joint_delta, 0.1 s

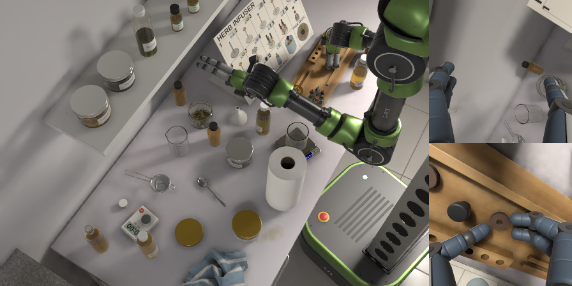R joints -20 -1 77 -40 -60 -104, 466 -146 13, 0 0 -100, -77 64 0, 26, tips 0 -22 129, 12 20 130, -12 21 130. L joints 22 -10 122 21 -84 4, 550 334 305, 92 14 -36, -27 -43 -86, 126, tips 0 75 145, 12 -74 147, -12 -74 147. Torso joints 751. Base. Camera -200 951 1588, 39 -30 -87, -68 -74 -5

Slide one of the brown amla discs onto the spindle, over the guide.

R499500498497500504499t500501500i500500500m500500500 B500500500
